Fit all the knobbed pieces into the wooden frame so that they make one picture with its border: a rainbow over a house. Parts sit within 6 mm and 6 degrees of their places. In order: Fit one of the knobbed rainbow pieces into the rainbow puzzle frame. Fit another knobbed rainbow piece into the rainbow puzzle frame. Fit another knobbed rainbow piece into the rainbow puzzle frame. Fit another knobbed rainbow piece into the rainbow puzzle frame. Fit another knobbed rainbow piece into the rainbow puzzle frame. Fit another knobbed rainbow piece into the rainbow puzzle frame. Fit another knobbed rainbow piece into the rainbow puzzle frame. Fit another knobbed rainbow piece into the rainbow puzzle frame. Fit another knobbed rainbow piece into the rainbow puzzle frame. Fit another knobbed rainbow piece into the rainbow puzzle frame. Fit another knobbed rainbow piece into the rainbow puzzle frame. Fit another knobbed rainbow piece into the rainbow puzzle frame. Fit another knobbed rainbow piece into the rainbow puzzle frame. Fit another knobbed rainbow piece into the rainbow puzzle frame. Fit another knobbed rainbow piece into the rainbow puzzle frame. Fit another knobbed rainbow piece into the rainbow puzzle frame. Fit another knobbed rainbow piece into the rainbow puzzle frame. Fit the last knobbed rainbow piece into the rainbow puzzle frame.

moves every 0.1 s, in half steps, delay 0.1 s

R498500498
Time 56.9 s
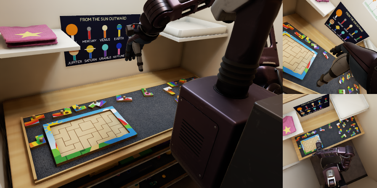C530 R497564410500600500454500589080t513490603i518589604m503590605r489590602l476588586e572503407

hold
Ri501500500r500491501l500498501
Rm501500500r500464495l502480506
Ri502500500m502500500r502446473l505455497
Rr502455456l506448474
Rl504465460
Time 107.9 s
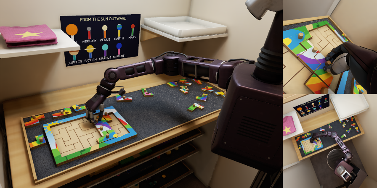C530 R461636423505600499426503433014t512525605i520552605m505554605r491534552l482534548e538579452

R502472498
R511464506500502500500i500501500m500499500r500500501
R523470516500508500500t501497500i500503500m500502500r500500502l500500501e530472528
R546482539500516500500l501499502
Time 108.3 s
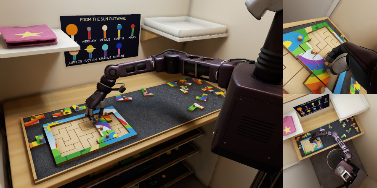C530 R462631424505600498425503434015t512525605i520554605m505554605r491534552l482534548e541575455

R568492561502524500500i500502500r500500502
R584498574502528500500
R590500577502530500500r500500501
R590500577502530500500r500500501e606484545
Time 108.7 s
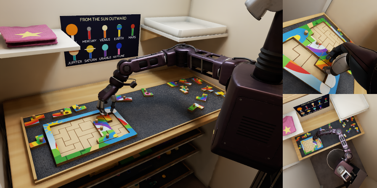C530 R476630437505600499415503447021t513522605i520556605m505556605r491534555l482533550e559572466

R589498579502530500500e603482537
R589498579500530500500
R589500579500530500500
R589498579502530500500
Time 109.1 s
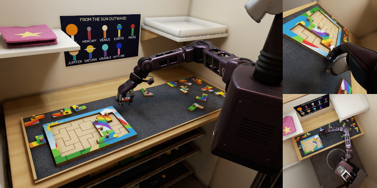C530 R497630455503600498405502469021t513523605i520556605m505556605r491534555l482533550e581569472

R589500579502532498500e599492504
R589500579502532498500
R587500579502530500500
R587500579502530500500
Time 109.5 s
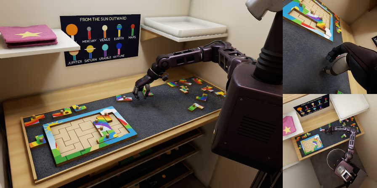C530 R513630470503600499401503488021t513523605i520556605m505556605r491534555l482533550e601568472

R587498581502530500500
R587500579502530500500
R589500579502530500500
R589500579500530500500
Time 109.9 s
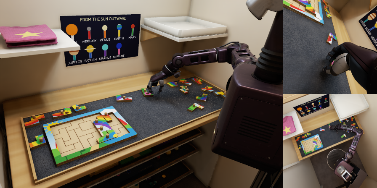C530 R531630486502600499400502510021t513523605i520556605m505556605r491534555l482533550e617568468

R589498581500532500500
R589500581502532498500
R587500579502530498500
R587498579502530500500e529502483
